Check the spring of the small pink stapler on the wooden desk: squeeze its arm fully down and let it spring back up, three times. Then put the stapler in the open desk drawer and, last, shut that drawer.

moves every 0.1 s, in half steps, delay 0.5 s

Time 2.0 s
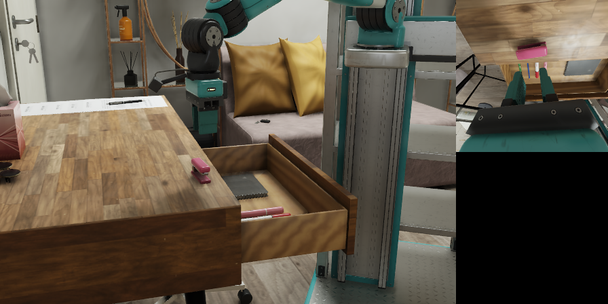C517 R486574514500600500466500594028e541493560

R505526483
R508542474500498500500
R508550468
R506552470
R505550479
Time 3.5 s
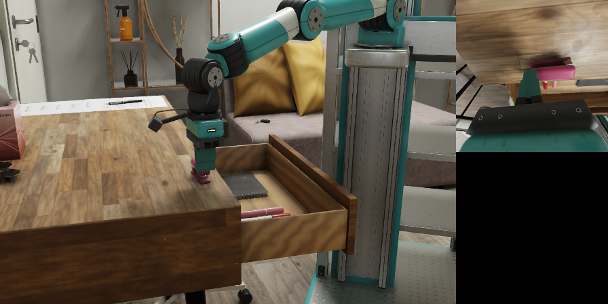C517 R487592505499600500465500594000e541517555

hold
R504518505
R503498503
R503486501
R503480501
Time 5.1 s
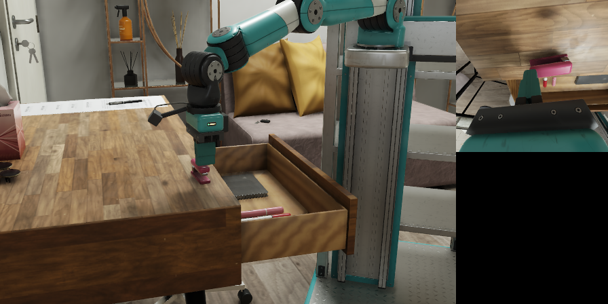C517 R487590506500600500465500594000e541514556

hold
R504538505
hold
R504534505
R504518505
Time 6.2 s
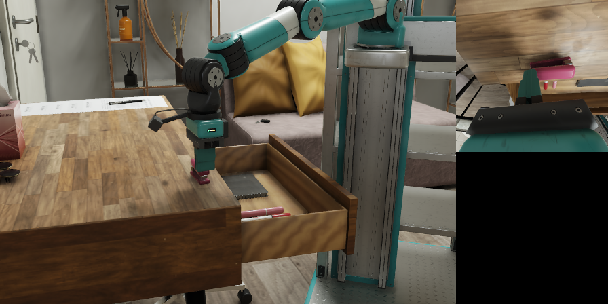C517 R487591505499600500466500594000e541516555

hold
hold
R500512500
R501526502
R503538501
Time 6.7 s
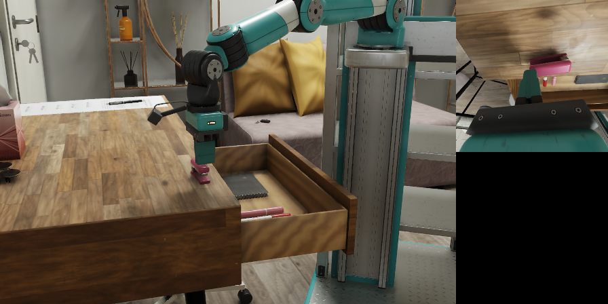C517 R487588505500600500465500594000e541512556

R503540501
R503544501
R503542503
R504542505
hold
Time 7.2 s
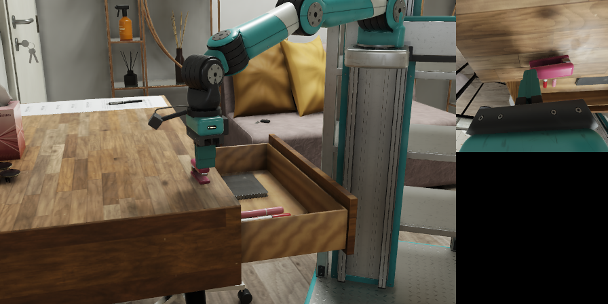C517 R487591505500600500465500594000e541515556

hold
R504522505
R504506505
R503494503
R501484502500498500540
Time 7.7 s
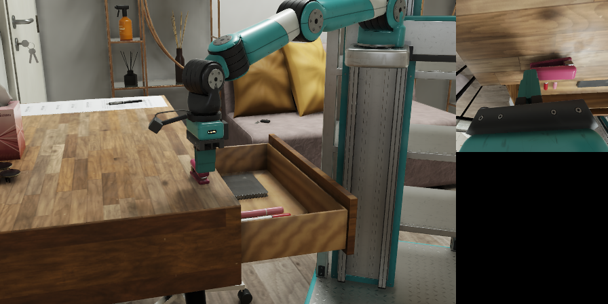C517 R487592505499600500465500594000e541518555

R499478504500498500540
R497474510500500500540
R491482522500500500540
R485492535500500500540
R485498535500500500532
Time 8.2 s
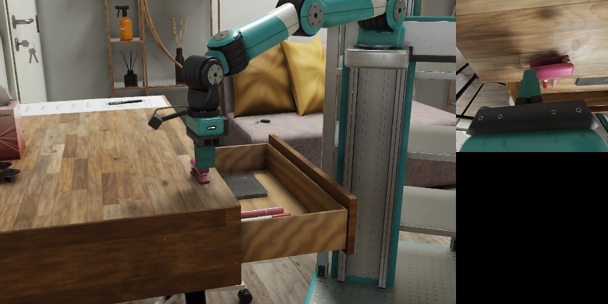C517 R487590506500600500465500594002e541514555

R488498526
R495498515
hold
hold
hold
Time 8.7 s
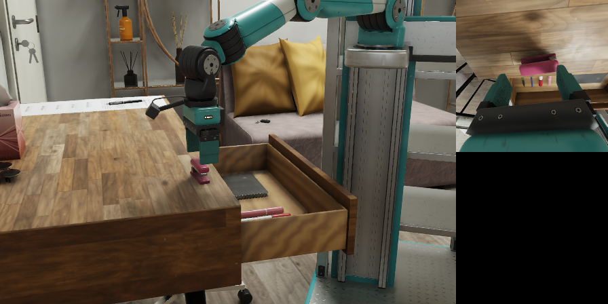C517 R484586512499600500465500594094e539505558

R499514498500502500500
R497526497
R497542497
R499548498
R500546500
R500534500
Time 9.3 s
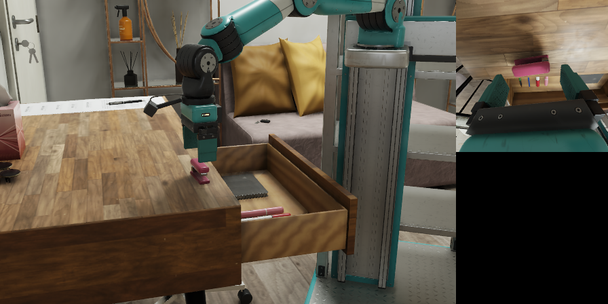C517 R484586513499600500465500594094e539505559

R500520500
R500512500
hold
hold
hold
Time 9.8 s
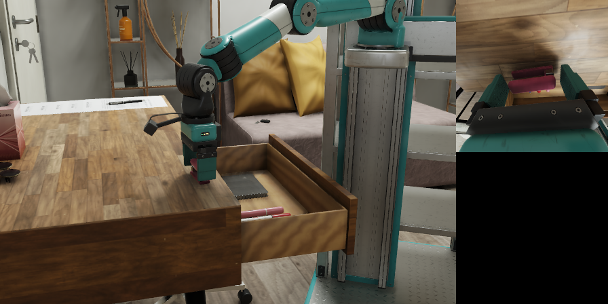C517 R483597513500600500466500594094e538516559

R500500500499502498470
hold
R500500500500500500500
hold
hold
hold
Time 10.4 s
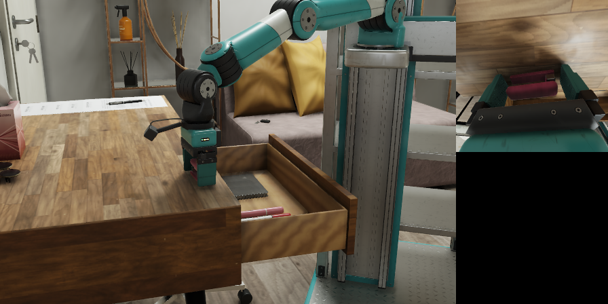C517 R483598513500600500466500594094e538517559

R500482500
R503462501500498500500
R515446512500488500500
R528448526502478499500
R541462538500468500500
R547486543500464500500
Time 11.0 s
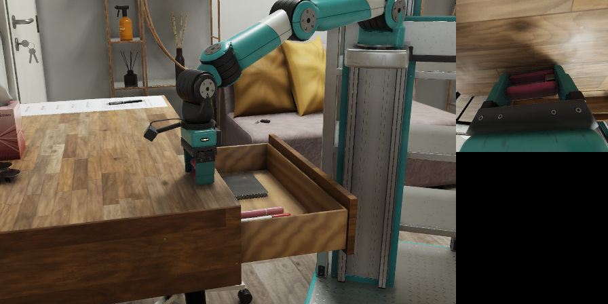C517 R483598513500600500466500594074e538516559

R548500545502462499500
R547502543502462499500
R547500543500462500500
R547500543499464498500
R544502542501464497500
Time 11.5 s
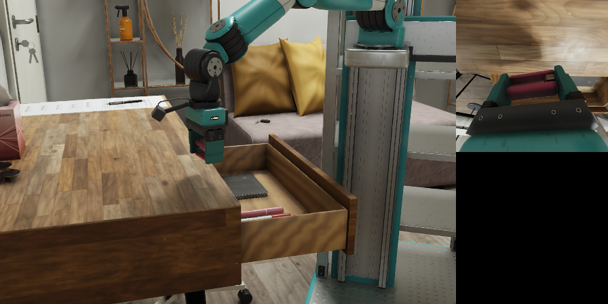C517 R490588519500600499449500586074e540492561

R544502542502462499500
R546500541500462500500
R546500541500462500500
R546504541500462500500
R546506541502462499500
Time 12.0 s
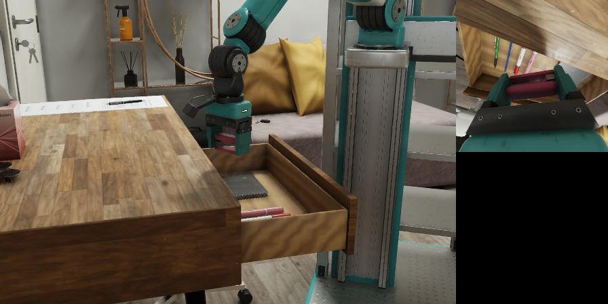C517 R502588530500600500424500564074e543480564

R546514541502462499500
R547526543500464500500
R542550540500466500500
R537574533500472500500
R524592521502482499500
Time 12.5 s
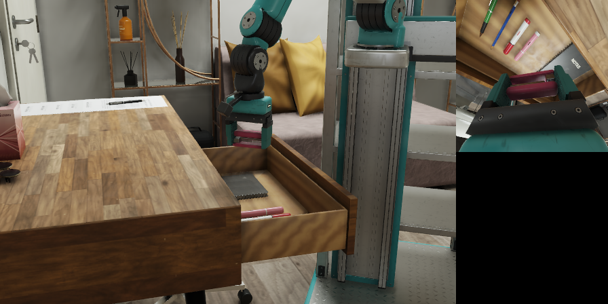C517 R514589541500600500406500534074e546472567

R510592511500492500500
R503576503
R501554502
R499526498
hold
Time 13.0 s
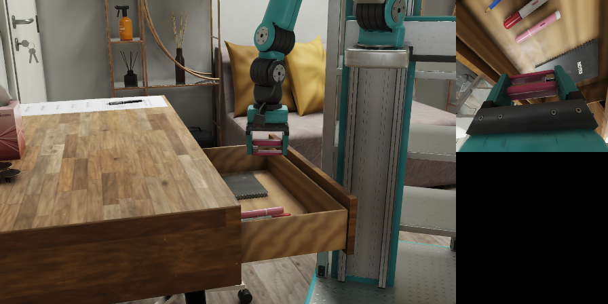C517 R525602551500600500400500505074e543479565

hold
hold
hold
R498512501
R496526501
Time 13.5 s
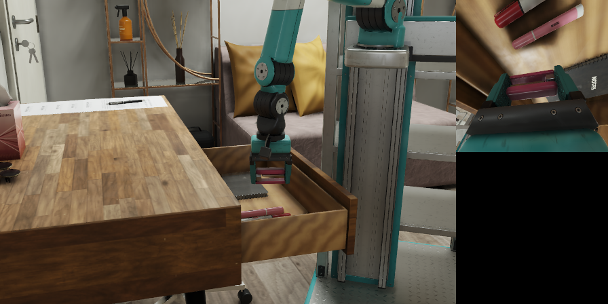C517 R526617551500600500400500503074e540490563

R495540504
R495546504
R495546504
R498538501
R500532500
R500528500
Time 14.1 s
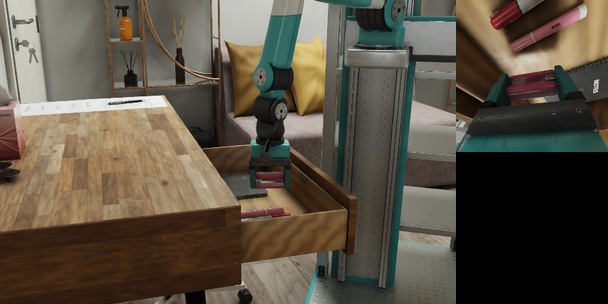C517 R525621552500600500400500503074e538495562

R500518500
R500508500500500500513
hold
hold
hold
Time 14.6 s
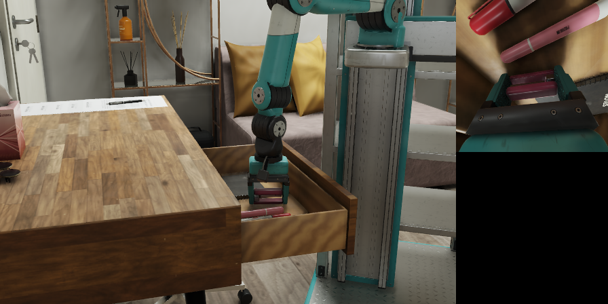C517 R524631552500600500400500503074e537505562

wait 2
R500482500
R500458500500500500491
R500428500
R500408500499500503469
R500392500498500507500
R507394502499500509465
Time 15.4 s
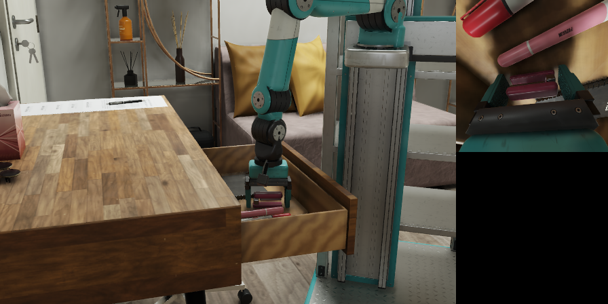C517 R524632552500600500400500503087e537505562

R531406510498500511500
R562430520498500511487
R588460526498500511500
R600486530498500511494
R603504533498500511500
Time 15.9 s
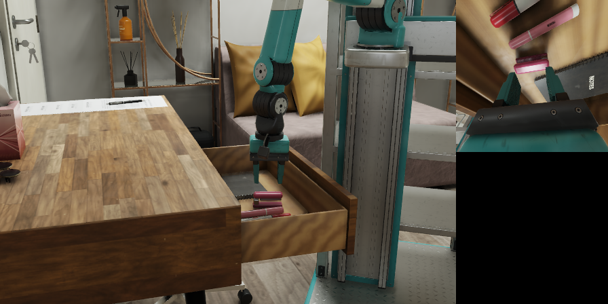C517 R524610552496600499400496503036e542482564

R599514533498498511495
R583540526499498509500
R561564517498500505500
R533568509
R512554504
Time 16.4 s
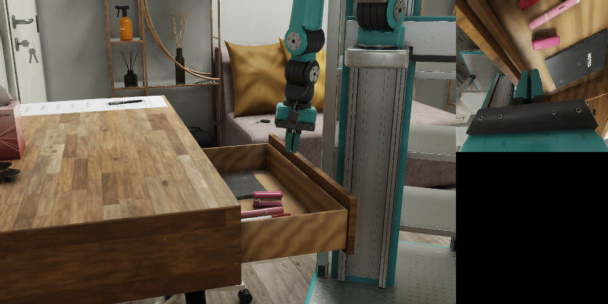C517 R544598558486599497401486503003e555470559

R501528502
R500508500
hold
hold
R486500496
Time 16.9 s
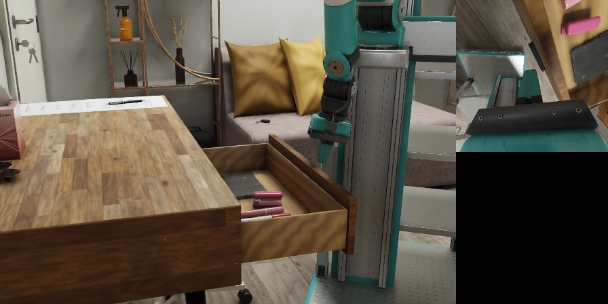C517 R560610563480598495402480503000e560488545

R472500493501500502500
R461500491
R455500488
R444500486499500503500
R428500481498500507500
R418500478
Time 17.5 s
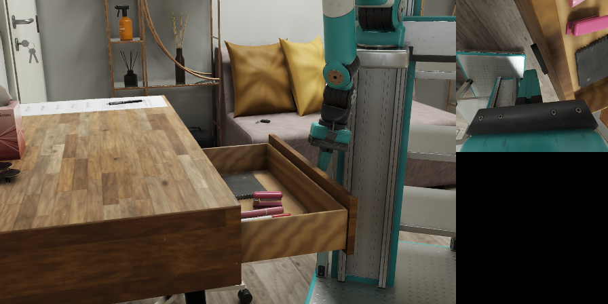C517 R558612563480598495402480503000e558488546

R419498480498502507500
R419498480496502508500
R419498480497500510500
R419496480497500510500
R419496480
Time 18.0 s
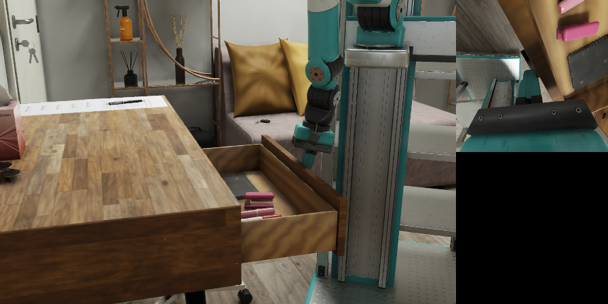C517 R545613560478598495402479502000e550486554

R419496480498502507500
R419496480497502510500
R419494480497502510500
R419494480497502510500
R421494481497502510500
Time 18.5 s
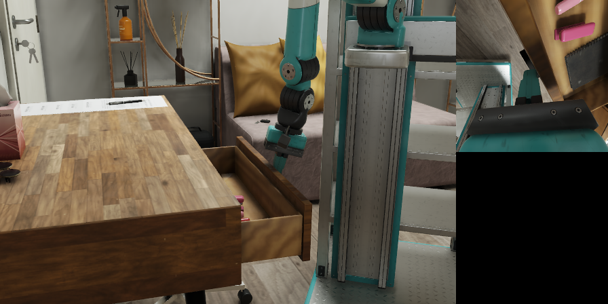C517 R526613555474596494403474502000e543487560

R426494484
R436494487498500507500
R449492488
R461492491498502505500
R463492492
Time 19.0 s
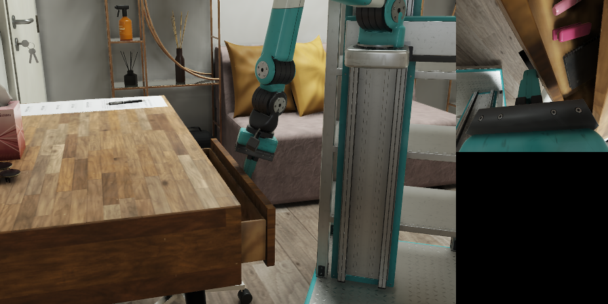C517 R507613550470595493405470503000e539490564

R468492492
R468492494
R477492495
R484492497
hold
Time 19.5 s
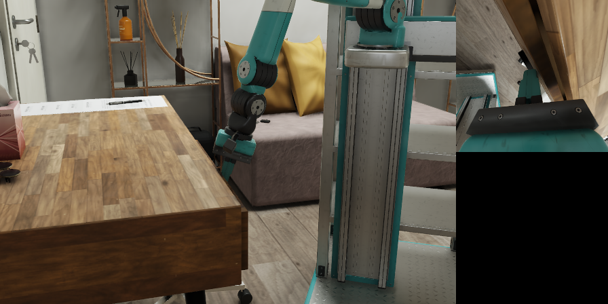C517 R495613547469595493405469503000e536493566

hold
hold
R507484502
R524472506498502505525
R551454512
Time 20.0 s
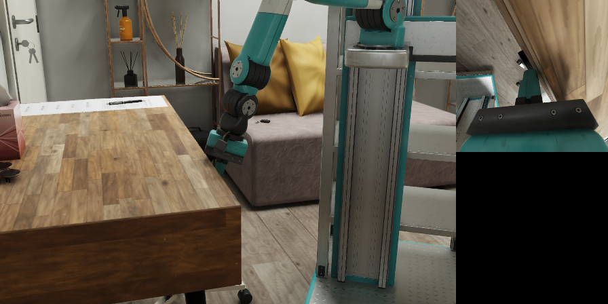C517 R491613546468595493405469503000e535495567

R563442516500500500540
R563426516500500500540
R553424513500500500540
R543436508500500500530
R530458506
R514478504
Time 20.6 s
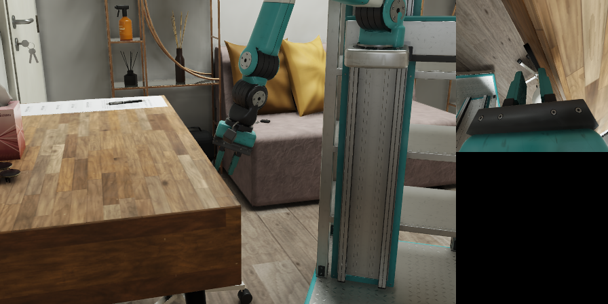C517 R500604549467594492406467504044e540483567

hold
hold
hold
hold
hold
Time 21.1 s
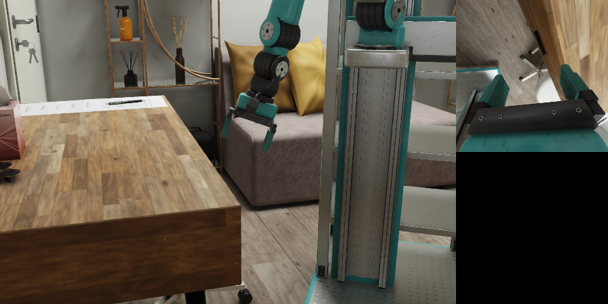C517 R509590551466594492406466504094e547469568

hold
hold
hold
hold
hold
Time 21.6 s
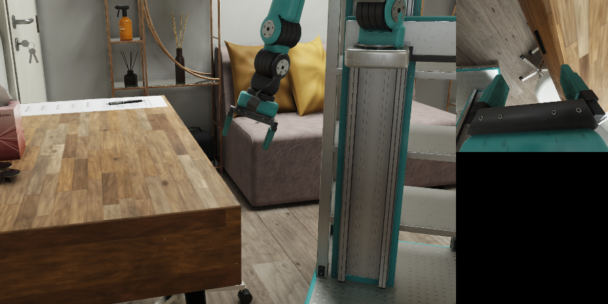C517 R509590551466594492406467504094e547469568

hold
hold
hold
hold
hold
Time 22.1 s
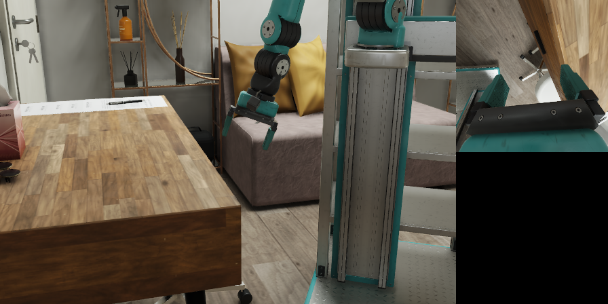C517 R509590551466594492406467504094e547469568

done
